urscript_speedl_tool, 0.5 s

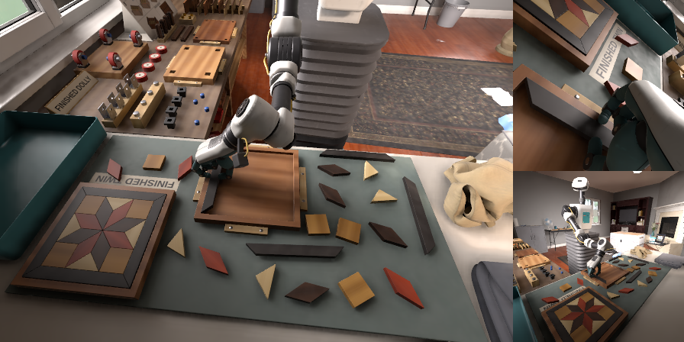R -103 512 396, 0 100 -2, -100 0 10, 10, tips 18 29 107, 18 63 108, 7 45 62, -10 43 56, -22 42 51. Base. Camera 538, 1 77 64, 100 -1 0

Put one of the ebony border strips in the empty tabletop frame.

speedl(in_tool([0.000, 0.000, 0.000, 0.00, 0.00, 0.00]), a=5)
rq_move(213)
set_thumb([-0.004, -0.008, 0.000])
set_index([-0.002, 0.012, 0.000])
set_middle([0.000, 0.000, 0.000])
set_ring([0.000, 0.000, 0.000])
set_little([0.000, 0.000, 0.000])
set_base([0.000, 0.000, 0.000])
